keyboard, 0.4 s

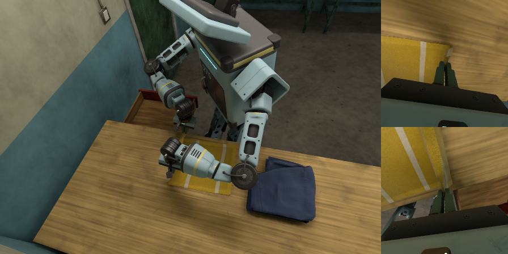R -126 970 689, -12 99 4, -95 -13 29, 5. L -184 971 457, -14 99 -1, -95 -13 29, 4. Base. Camera 1893, -8 80 59, 100 10 0

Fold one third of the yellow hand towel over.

R> d2 r1 x1 L> d3 r1 x2
